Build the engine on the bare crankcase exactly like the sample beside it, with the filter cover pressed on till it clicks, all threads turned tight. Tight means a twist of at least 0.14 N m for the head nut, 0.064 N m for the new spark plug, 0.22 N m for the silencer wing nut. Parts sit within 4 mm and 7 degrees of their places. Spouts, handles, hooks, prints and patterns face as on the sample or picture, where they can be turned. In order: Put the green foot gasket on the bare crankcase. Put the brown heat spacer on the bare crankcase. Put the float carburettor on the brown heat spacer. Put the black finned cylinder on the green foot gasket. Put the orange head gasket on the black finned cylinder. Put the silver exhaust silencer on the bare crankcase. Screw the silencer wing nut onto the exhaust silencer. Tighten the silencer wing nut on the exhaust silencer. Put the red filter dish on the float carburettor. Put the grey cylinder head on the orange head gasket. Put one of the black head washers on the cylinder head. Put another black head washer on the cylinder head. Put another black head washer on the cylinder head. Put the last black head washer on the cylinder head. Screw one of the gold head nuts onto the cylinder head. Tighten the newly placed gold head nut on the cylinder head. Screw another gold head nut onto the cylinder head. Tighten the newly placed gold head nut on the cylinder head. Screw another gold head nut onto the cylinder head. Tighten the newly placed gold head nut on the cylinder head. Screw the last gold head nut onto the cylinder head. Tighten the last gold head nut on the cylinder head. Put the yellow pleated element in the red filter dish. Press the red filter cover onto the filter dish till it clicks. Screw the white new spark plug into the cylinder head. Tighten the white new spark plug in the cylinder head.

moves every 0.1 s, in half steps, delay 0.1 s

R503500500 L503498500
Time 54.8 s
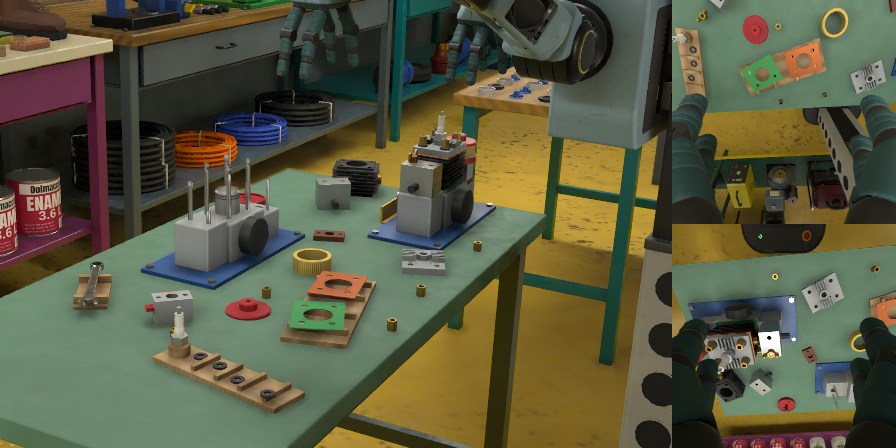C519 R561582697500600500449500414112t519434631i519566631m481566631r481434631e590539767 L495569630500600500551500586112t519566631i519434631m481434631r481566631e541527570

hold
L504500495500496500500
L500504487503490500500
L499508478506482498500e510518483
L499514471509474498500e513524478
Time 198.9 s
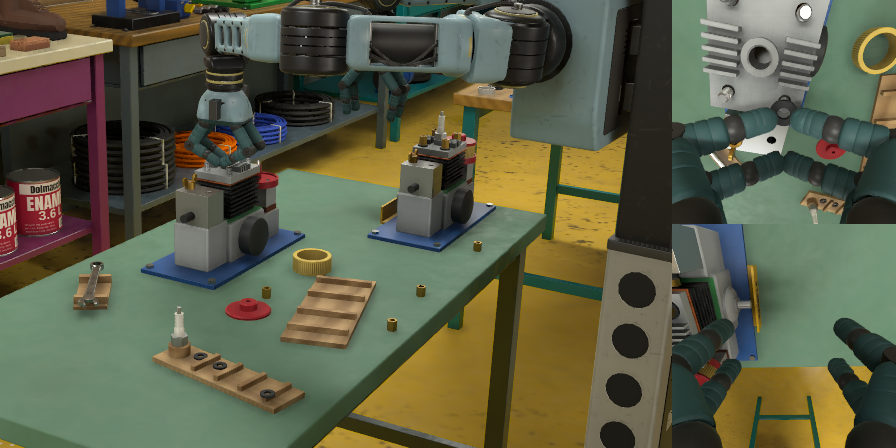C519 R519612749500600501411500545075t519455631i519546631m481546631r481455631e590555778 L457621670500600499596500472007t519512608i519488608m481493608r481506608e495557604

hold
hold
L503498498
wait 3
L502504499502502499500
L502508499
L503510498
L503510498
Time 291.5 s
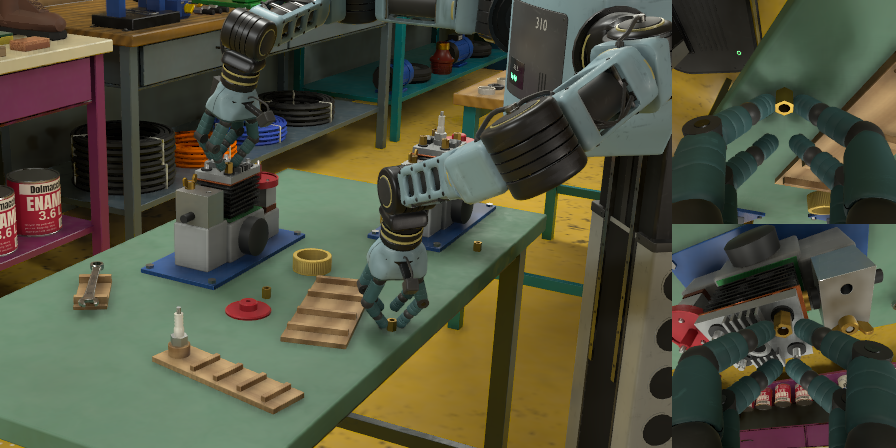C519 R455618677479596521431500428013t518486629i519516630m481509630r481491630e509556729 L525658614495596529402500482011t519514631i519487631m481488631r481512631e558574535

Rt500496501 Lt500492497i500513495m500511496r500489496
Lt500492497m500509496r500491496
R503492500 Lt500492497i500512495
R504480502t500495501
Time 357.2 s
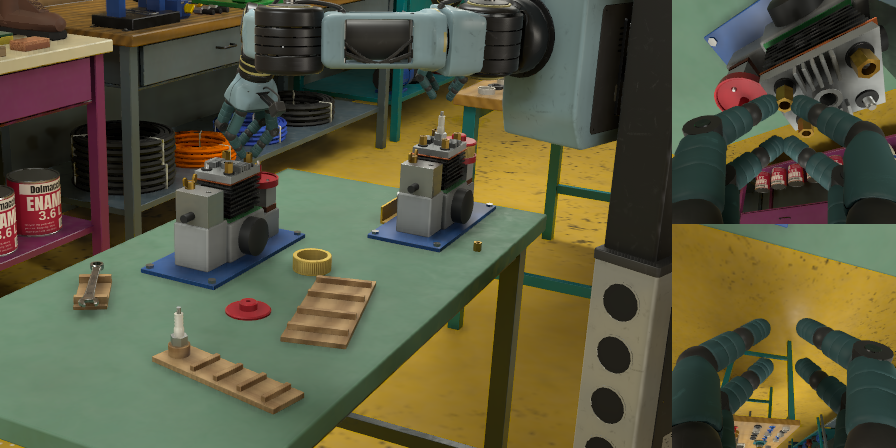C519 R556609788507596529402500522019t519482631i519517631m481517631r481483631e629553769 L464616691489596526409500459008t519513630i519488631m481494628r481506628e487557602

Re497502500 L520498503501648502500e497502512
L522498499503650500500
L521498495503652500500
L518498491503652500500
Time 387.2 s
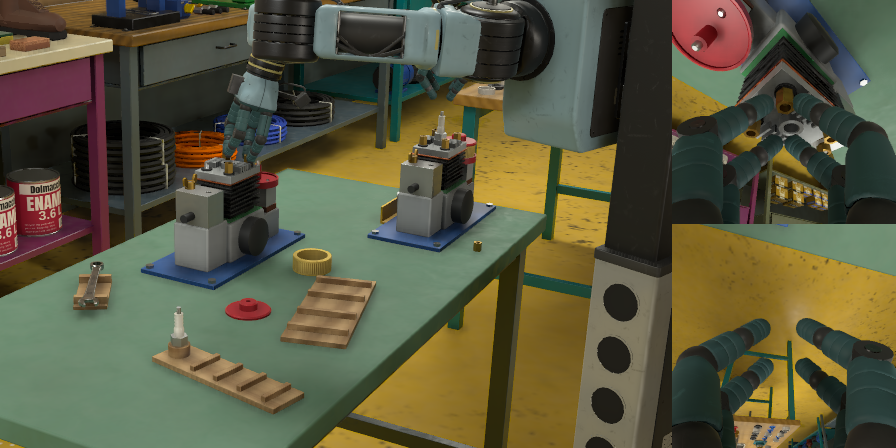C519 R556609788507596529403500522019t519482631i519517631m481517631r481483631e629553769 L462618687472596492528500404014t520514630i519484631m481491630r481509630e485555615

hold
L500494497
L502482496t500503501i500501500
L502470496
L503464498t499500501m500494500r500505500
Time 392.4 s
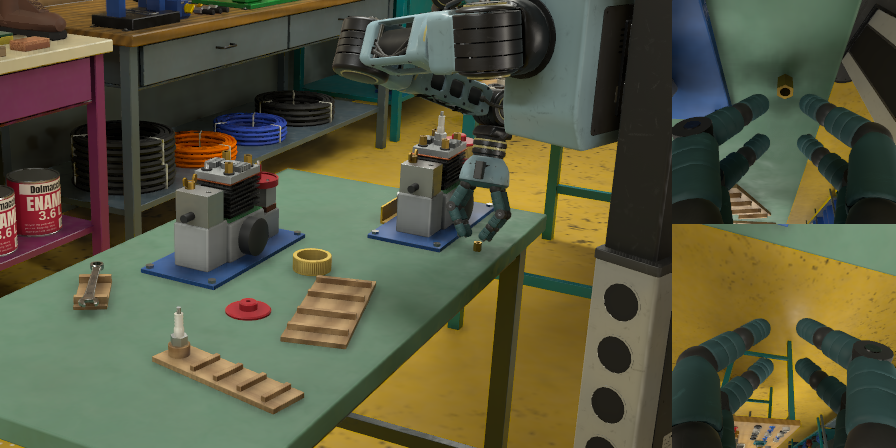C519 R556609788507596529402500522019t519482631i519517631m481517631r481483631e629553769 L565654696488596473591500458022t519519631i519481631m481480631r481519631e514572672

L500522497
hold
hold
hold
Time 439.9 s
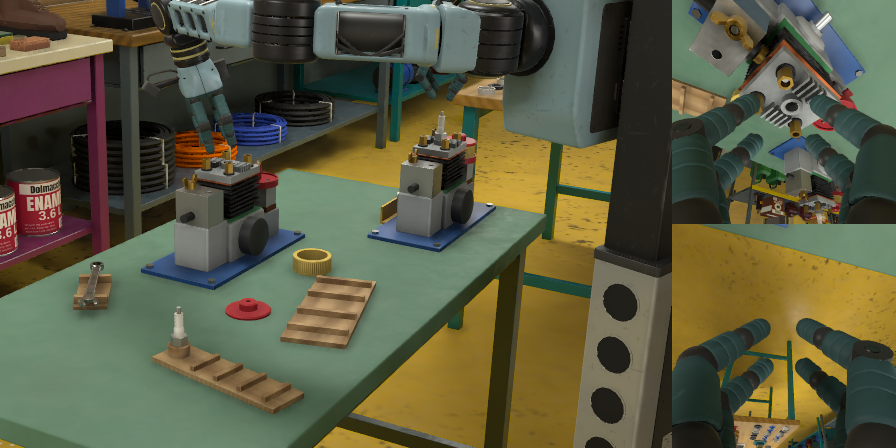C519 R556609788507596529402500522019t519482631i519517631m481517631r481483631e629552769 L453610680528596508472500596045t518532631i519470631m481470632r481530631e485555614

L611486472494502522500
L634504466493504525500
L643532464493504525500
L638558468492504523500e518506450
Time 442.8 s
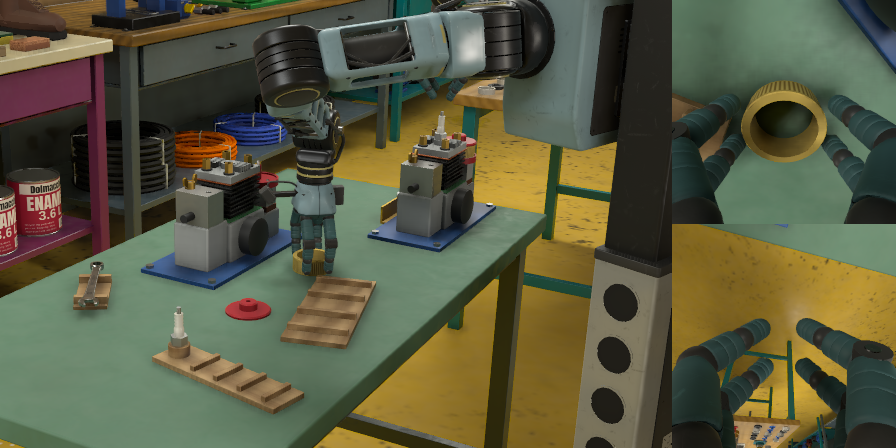C519 R556609788507596529402500522019t519482631i519517631m481517631r481483631e629552769 L494658669500600500475500597066t518541631i519459631m481460631r481541631e487566602

hold
Lt500490500i500505500m500510500r500495500
hold
Lt500495500i500505500m500505500r500495500
Lt500496500i500505500m500504500r500495500
Lt500501500i500505500m500500499r500495500
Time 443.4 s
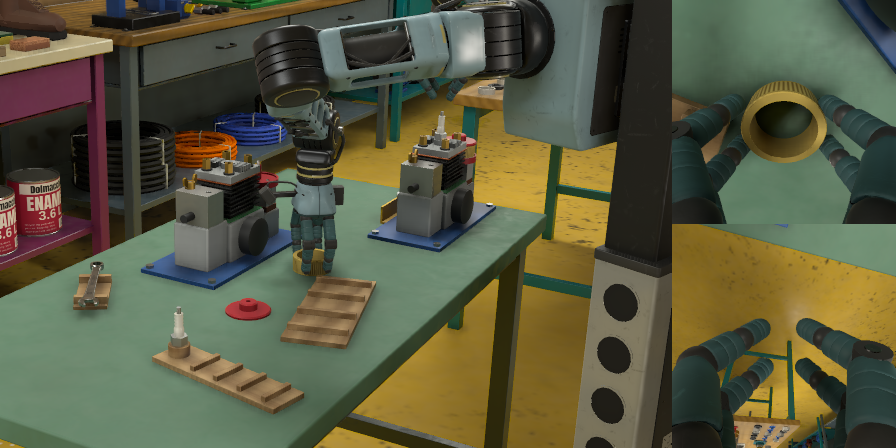C519 R556609788507596529402500522019t519482631i519517631m481517631r481483631e629552769 L494658669500600500475500597054t518534631i519464631m481466631r481536631e487566602

Li500505500r500495500
Lt500497500m500505500
Lt500493499i500508499m500511499r500492499
L502492499t500492499i500509499m500512499r500490499
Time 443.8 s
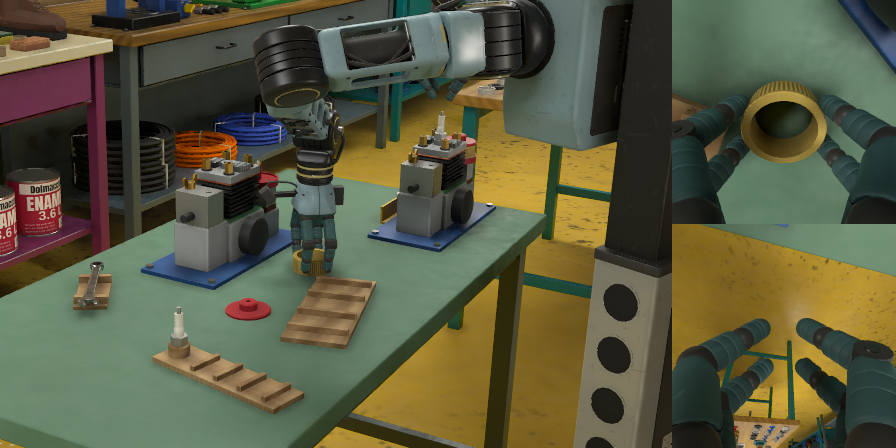C519 R556609788507596529402500522019t519482631i519517631m481517631r481483631e629552769 L494658669500600500475500597051t518534631i519466631m481466631r481534631e487566602

L502482499i500510498
L500462500
L501436502
L498406504500498500500i500508499m500510498
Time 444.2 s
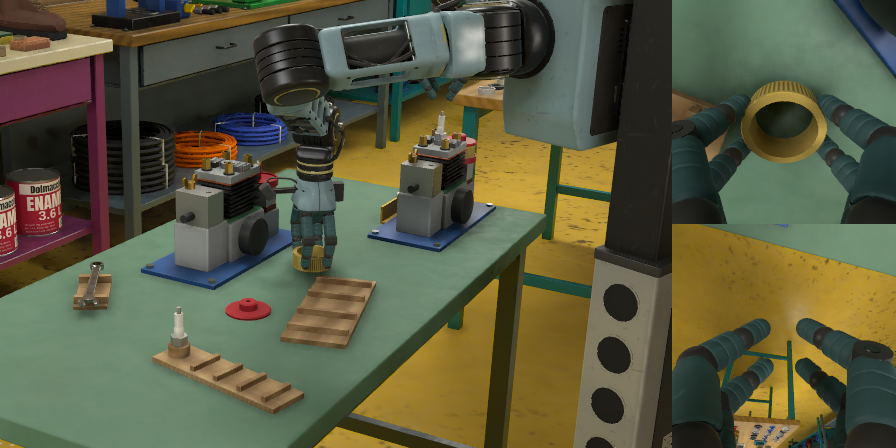C519 R556609788507596529402500522019t519482631i519517631m481517631r481483631e629552769 L494655669500600500475500597048t519532631i519468631m481467631r481533631e487565601

L496378511500496500500
L487362520500490500500e500458490
L480354530499484498500e498458504
L469358543499476498500e492456523
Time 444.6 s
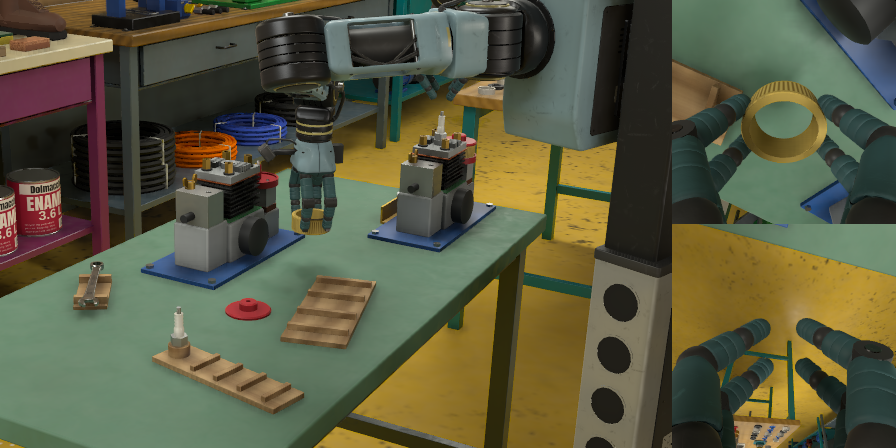C519 R556609788507596529403500522019t519482631i519517631m481517631r481483631e629552769 L493637671499600501473499596048t519532631i519468631m481467631r481533631e488560597

L460366560499468498500e487458547
L445384578500458500500e484460576
L434406596500448500500
L425434607500442500500
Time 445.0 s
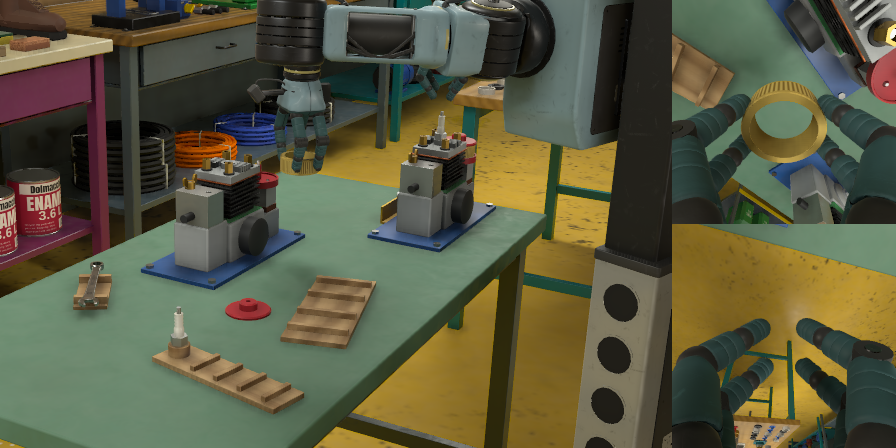C519 R556609788507595529403500522019t519482631i519517631m481517631r481483631e629552769 L486615679500600500457500590048t519532631i519468631m481467631r481533631e487553603

L423462611500440500500
L429500602501444502500
L442540583501454502500
L460574557502468503500
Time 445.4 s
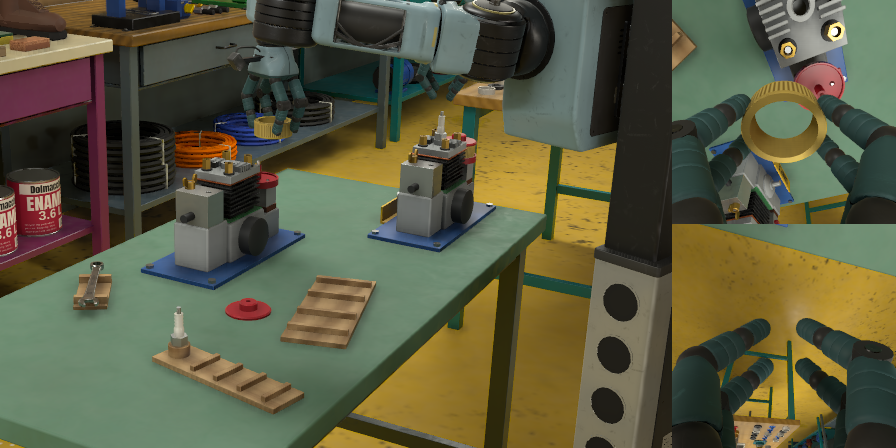C519 R556609788507596529402500522019t519482631i519517631m481517631r481483631e629553769 L472608700501600499427501569048t519532631i519468631m481467631r481533631e486550626

L478596531502482503500
L490594513
L497574502
L502548499
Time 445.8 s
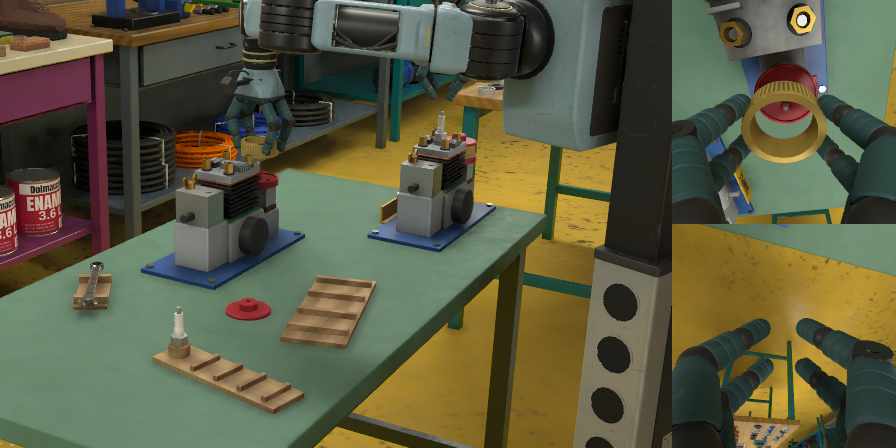C519 R556609788507596529402500522019t519482631i519517631m481517631r481483631e629553769 L468620706501600500420500560048t519532631i519468631m481467631r481533631e486555631

L502524499
hold
hold
hold
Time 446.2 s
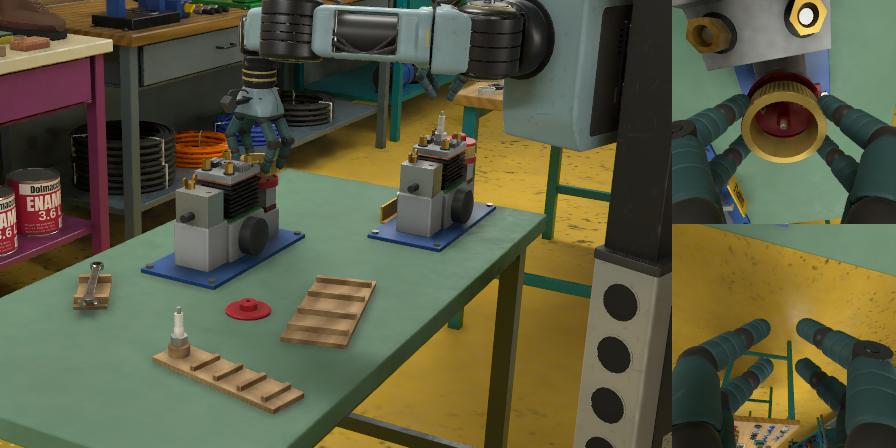C519 R556609788507596529402500522019t519482631i519517631m481517631r481483631e629553769 L468627706500600500420500560048t519532631i519468631m481467631r481533631e486558632

hold
L502502496
L502506496501498502500
L502510496
L502512499
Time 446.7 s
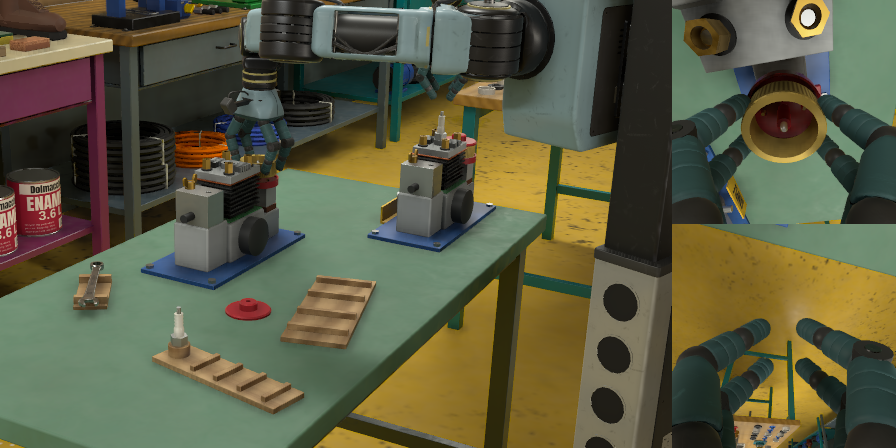C519 R556609788507596529402500522019t519482631i519517631m481517631r481483631e629553769 L468628705499600501420499560048t519532631i519468631m481467631r481533631e486558631

L502512499
L502512499
hold
hold
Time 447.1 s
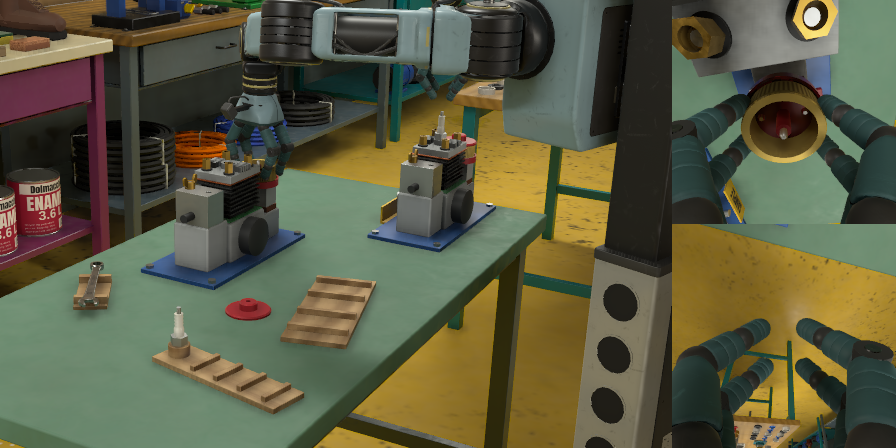C519 R556609788507596529402500522019t519482631i519517631m481517631r481483631e629553769 L468630706499600501420499560048t519532631i519468631m481467631r481533631e486559632

hold
Lt500495499i500506499m500508499r500493499
L502500499t500498500i500502500m500503500r500498500
Lt500501500i500499500m500499500r500501500
Lt500503500i500497500m500497500r500503500
Lt500505500i500495500m500495500r500505500
Lt500508500i500492500m500492500r500508500
Lt500506500i500494500m500494500r500506500
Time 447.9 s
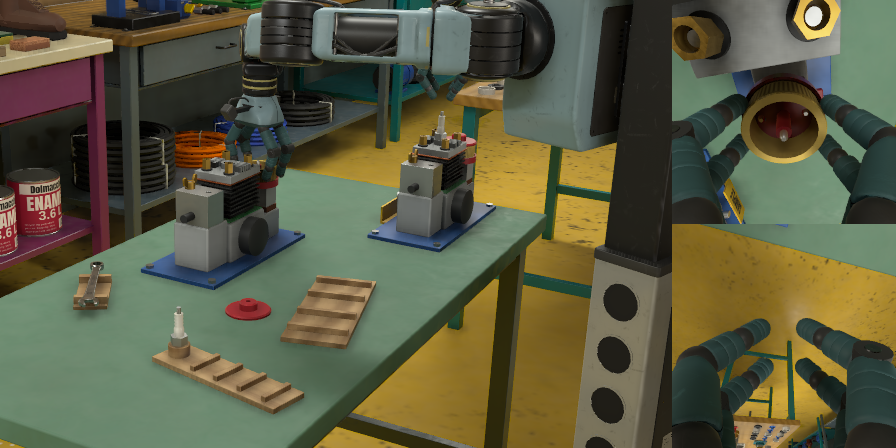C519 R556609788507596529402500522019t519482631i519517631m481517631r481483631e629553769 L468630706499600501420499560056t519536631i519464631m481464631r481536631e486559632

Lr500503500
Li500499500m500499500
L502492499
L502482499
L502468499
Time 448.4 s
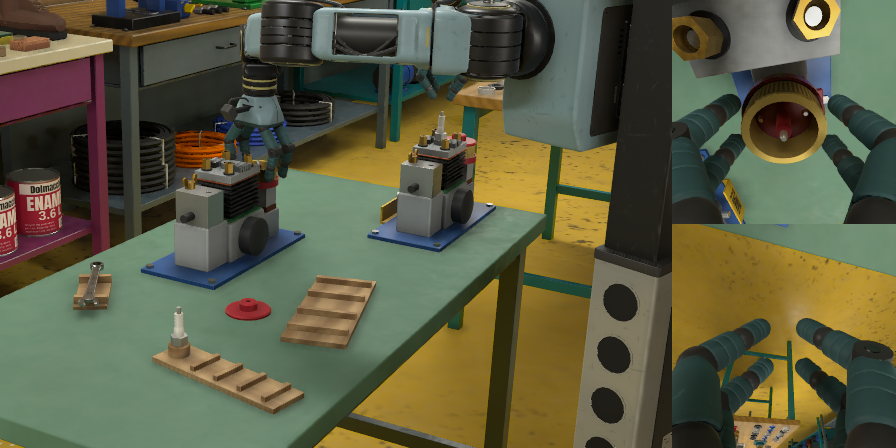C519 R556609788507596529402500522019t519482631i519517631m481517631r481483631e629553769 L468630706499600501420499560065t519541631i519460631m481459631r481541631e486559632

L503456498e501478502
L503458498
L502466499
L500480497
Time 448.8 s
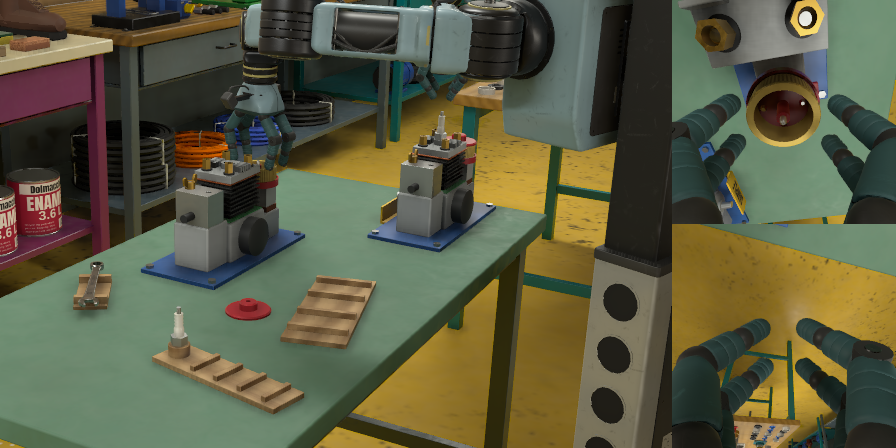C519 R556609788507596529402500522019t519482631i519517631m481517631r481483631e629553769 L468624706499600501420499560065t519541631i519460631m481459631r481541631e486556631

hold
hold
hold
L503486498t500494500i500506500m500506500r500494500
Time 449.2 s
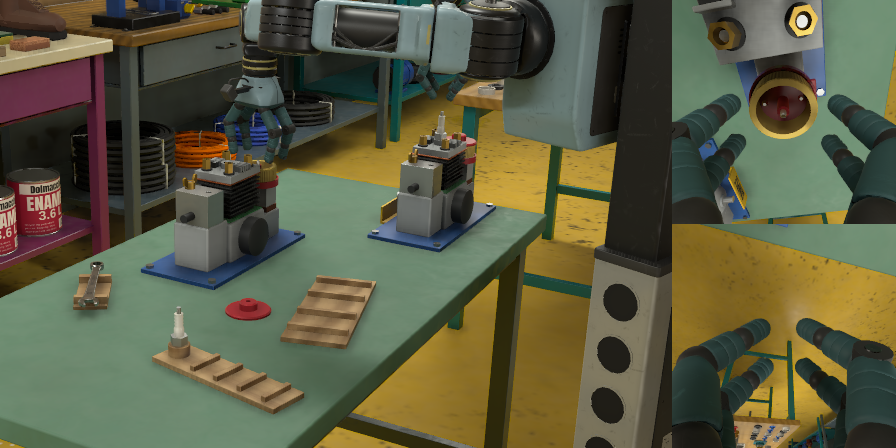C519 R556609788507596529402500522019t519482631i519517631m481517631r481483631e629553769 L468622706499600501420499560065t519541631i519460631m481459631r481541631e486555631

L504472495t500488500i500512500m500512500r500488500
L503452478t500488500i500512500m500512500
L504440455t500488500i500512500m500512500r500488500
L505444416499498498500t500488500i500512500m500512500r500488500
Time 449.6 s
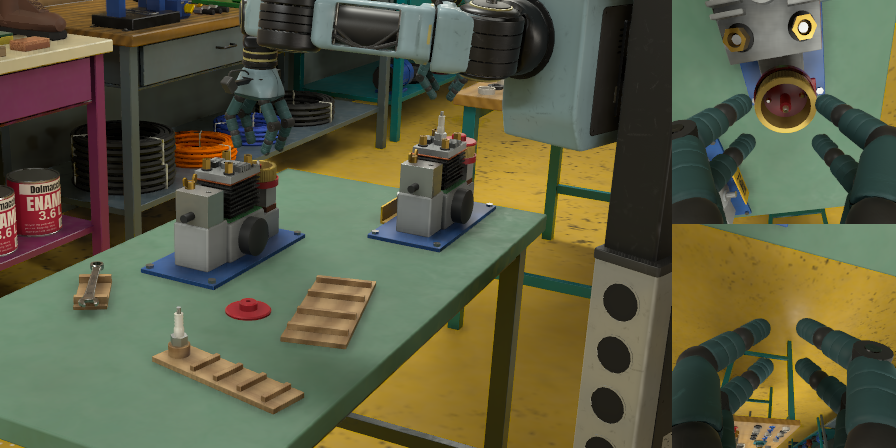C519 R556609788507596529402500522019t519482631i519517631m481517631r481483631e629553769 L468617704499600501420499560044t519530631i519469631m481469631r481531631e486554629

L508456382499496498500t500498499i500503499m500503499r500497499
L509474357499494498500t500495498i500508498m500509498r500491498
L510486346499494498500t500499500i500501500m500501500r500498500
L511498340499494498500t500495500i500506499m500506499r500493499
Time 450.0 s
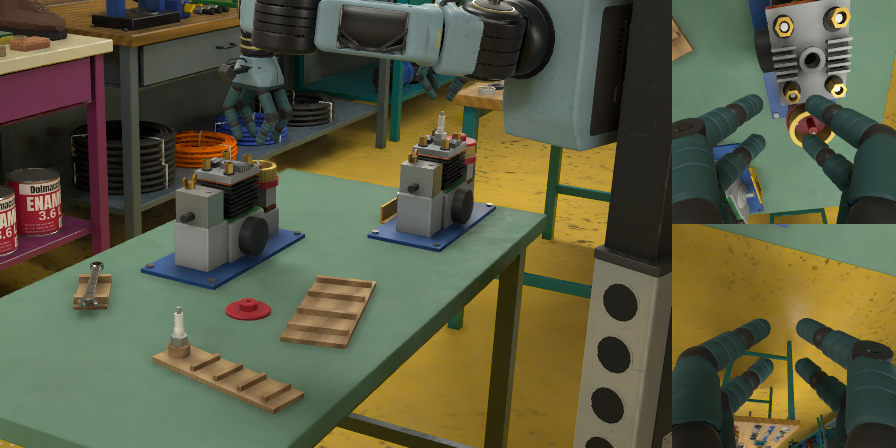C519 R556609788507596529402500522019t519482631i519517631m481517631r481483631e629553769 L469610685499600501418498558029t519523630i519478630m481478630r481522630e485551612

L511504340t500493499i500508498m500508498r500491498
L511514343496494498500t500500501i500500501m500501500r500499500
L512522344496494498500t500497499i500504499m500505499r500495499
L512538347t500501501i500498501m500499501r500501501
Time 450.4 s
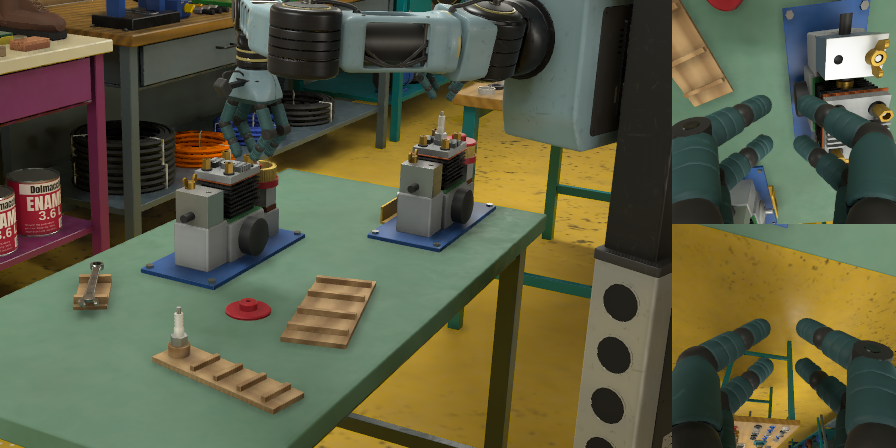C519 R556609788507596529403500522019t519482631i519517631m481517631r481483631e629553769 L470611655499600501416499555021t519519631i519482630m481482630r481517630e495556582

L512556354499496498500t500496499i500505499m500505499r500495499
L511578367499496498500t500501501i500498502m500497502r500503502
L511598383497496500500i500498501r500503501e572520437
L507618405497496500500e551512458
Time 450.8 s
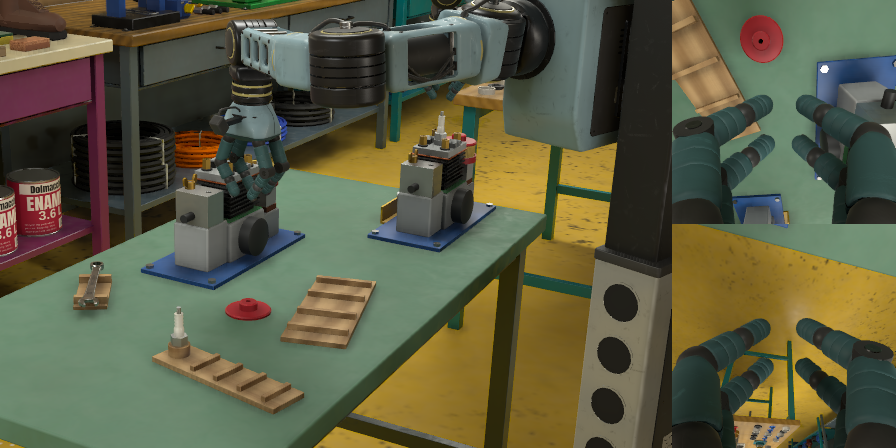C519 R556609788507596529402500522019t519482631i519517631m481517631r481483631e629553769 L471621635500600501415499553018t519517631i519483630m481484630r481516630e506559569

L507628428e526508481
L506628454t500501500m500499500e503502498
L506614471r500501500e486500511
L504586485e479502518
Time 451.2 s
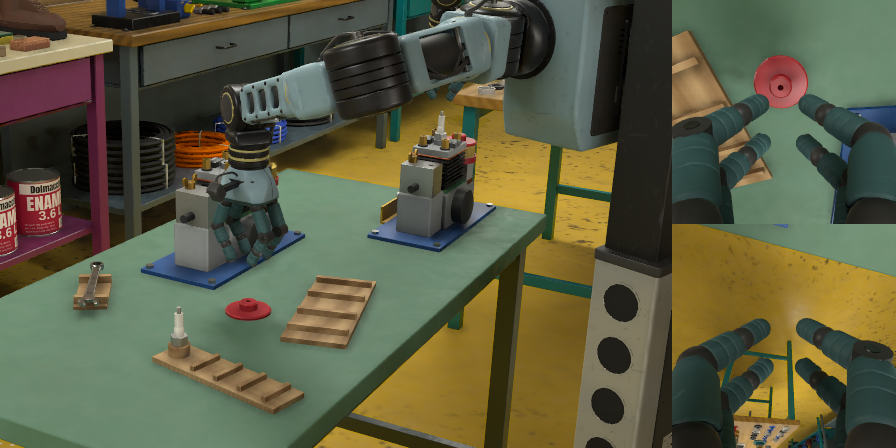C519 R556609788507596529402500522019t519482631i519517631m481517631r481483631e629553769 L471645623501600500414500552022t519519631i519481631m481481631r481519631e511561564

L504558492e482504516
L503530498
hold
L503502500
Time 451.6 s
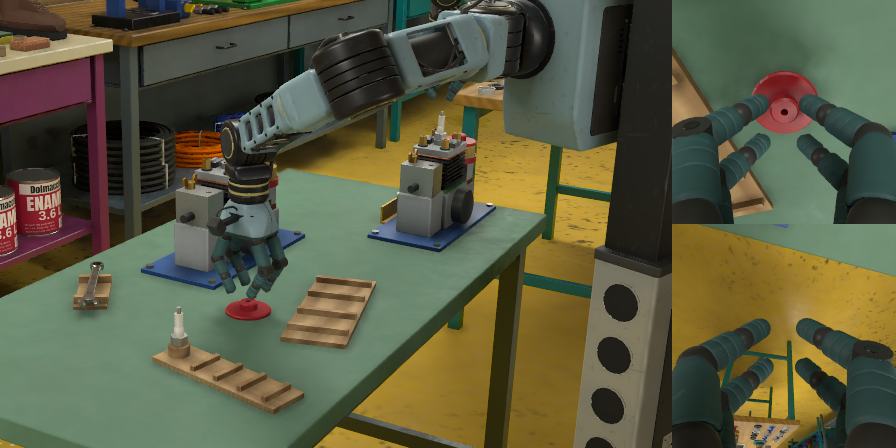C519 R556609788507596529402500522019t519482631i519517631m481517631r481483631e629553769 L471652622500600500414500552022t519519631i519481631m481481631r481519631e509561566

hold
hold
L502506499
L502514499
L502522499
